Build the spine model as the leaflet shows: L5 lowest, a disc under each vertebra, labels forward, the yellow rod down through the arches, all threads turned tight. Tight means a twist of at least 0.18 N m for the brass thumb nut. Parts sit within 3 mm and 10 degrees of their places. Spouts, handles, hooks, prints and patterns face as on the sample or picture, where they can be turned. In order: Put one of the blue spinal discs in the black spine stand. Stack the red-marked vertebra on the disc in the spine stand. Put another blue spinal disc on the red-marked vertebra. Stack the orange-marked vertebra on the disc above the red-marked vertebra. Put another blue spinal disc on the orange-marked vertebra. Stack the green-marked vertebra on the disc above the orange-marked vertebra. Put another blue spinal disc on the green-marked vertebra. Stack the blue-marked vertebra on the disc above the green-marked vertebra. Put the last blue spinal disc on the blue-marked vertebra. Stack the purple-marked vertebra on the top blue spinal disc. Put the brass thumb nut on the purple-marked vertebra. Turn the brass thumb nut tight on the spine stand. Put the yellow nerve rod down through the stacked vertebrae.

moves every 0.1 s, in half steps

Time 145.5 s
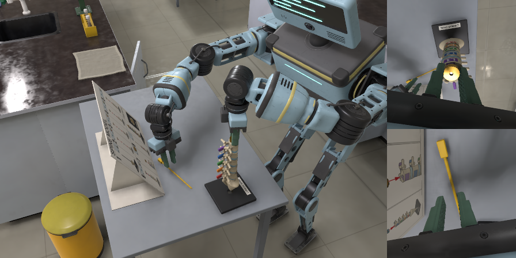C543 R474755474514598485575500567022e503689549 L526700449500600500497500400024e598666430

hold
hold
hold
L499506496501500502514
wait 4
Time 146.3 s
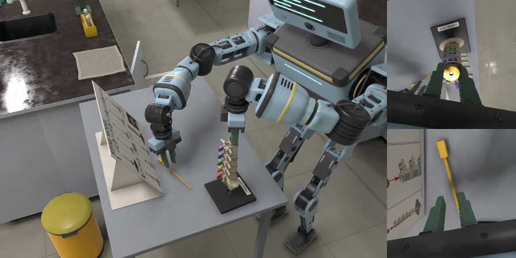C543 R474755474514598485575500567022e503689549 L526700449500600500493500400024e598667430

hold
hold
L500500500
L500498503500476500500
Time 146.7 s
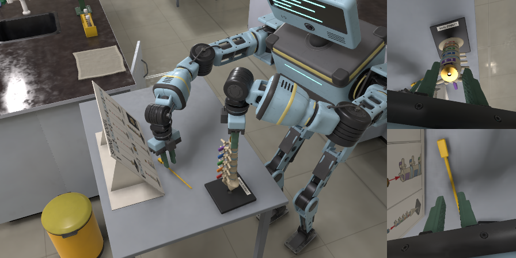C543 R474755474514598485575500567022e503689549 L526701448500600501493501400038e599667429

L500498503500432500500e503484503
L500498500500402500500
L502498499500394500500
L500498500500394500500
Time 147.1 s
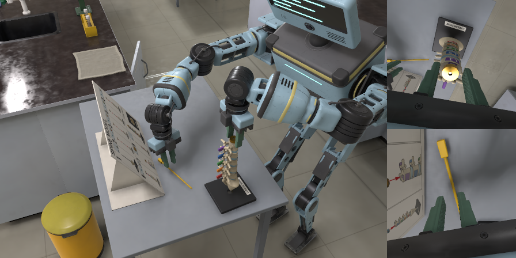C543 R474755474514598485575500567022e503689549 L526700448500600500554500416038e599664430

L500498500502392499500
L500498500502392499500
L500500500500392500500
L498500501500392500500
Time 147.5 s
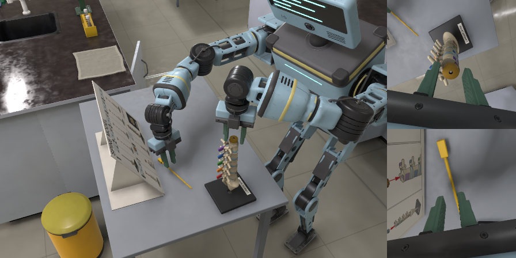C543 R474755474514598485575500567022e503689549 L526700448500600500598500482038e599663430

L500500500501392502500e504486502
L500500500501394502500
L500500500502392499500
L500498500502392499500
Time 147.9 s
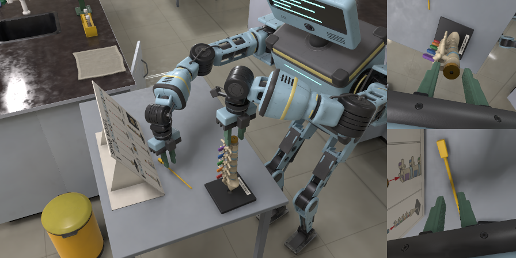C543 R474755474514598485575500567022e503689550 L526700448500600500580500560038e600660431

L500500500500394500500
L499500498500394500500e505480506
L500500500502392499500
L500500500500392500500
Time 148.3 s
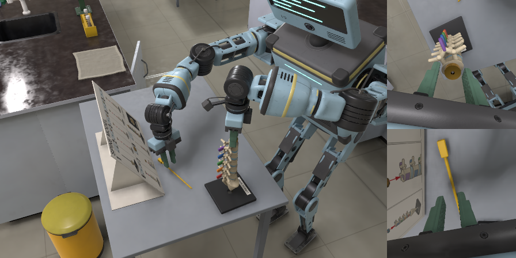C543 R474755474514598485575500567022e503689549 L526699448500600500512500599038e601657432

R500502500 L500502500500392500500
L500498500500392500500
L500500500502394499500
L500500500502392499500
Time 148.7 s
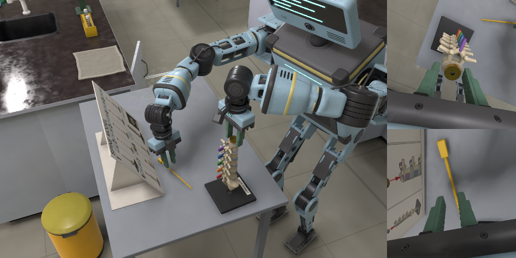C543 R474755474514598485575500567022e503689549 L526700448500600500436500577038e602654433

L500500500500392500500e505480509
L500500500500392500500
L500500500500392500500
L500500500500392500500
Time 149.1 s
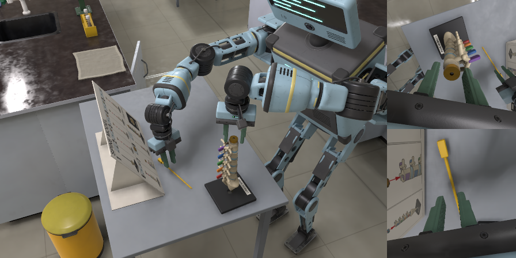C543 R474755474514598485575500567022e503689549 L526700448500600500400500506038e602651435

L500500500502392499500
L500500500502392499500
L500500500500392500500e505478514
L501498502500418500500
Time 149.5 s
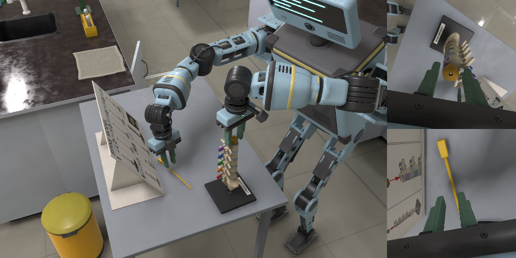C543 R474755474514598485575500567022e503689549 L526700448500600500428500431038e603647437

L501500502500460500500
hold
hold
L500500500500500500462
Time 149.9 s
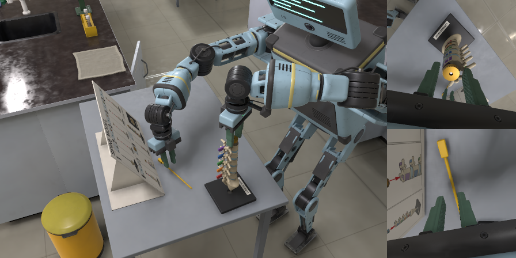C543 R474755474514598485575500567022e503689549 L526700448500600500441500419038e603646438

hold
hold
hold
hold
hold
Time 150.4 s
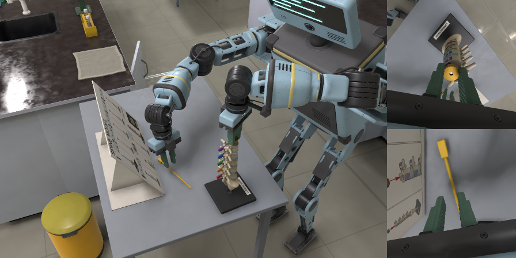C543 R474755474514598485575500567022e503689549 L526700448500600500441500419024e603646438

L502500499500526500500
L500502497500568500500
L499502498500596500500
L499504498500606500500
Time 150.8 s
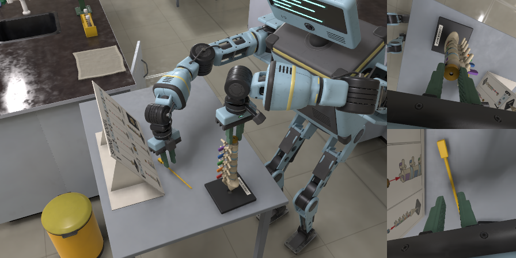C543 R474755474514598485575500567022e503689549 L526700448500600500408500461024e603648436

L500504500500608500500
L500504500498606501500e499514490
L502504499498608501500
L502504499498610501500
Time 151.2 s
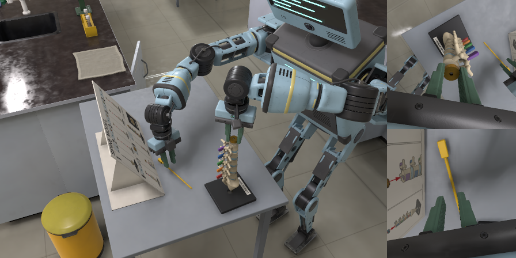C543 R474755474514598485575500567022e503689549 L526700448500600500409500541024e602652434

L502504499498608501500
L502504499498606501500
L502504499498608501500
L502504499498608501500e502510493
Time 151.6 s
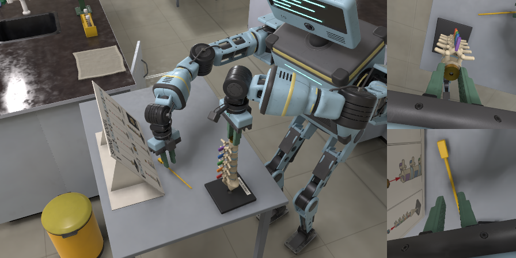C543 R474755474514598485575500567022e503689549 L526700448500600500467500594024e601656433

L502504499500608503500
L502504499498608501500
L503504497498608501500
L503504497498608501500
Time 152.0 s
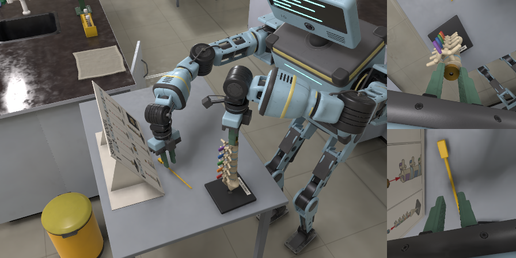C543 R474755474514598485575500567022e504689549 L526700449500600500546500589024e600659432

L503504497498608501500
L502504499498608501500
L502504499498608501500e502508496
L503504497500608503500
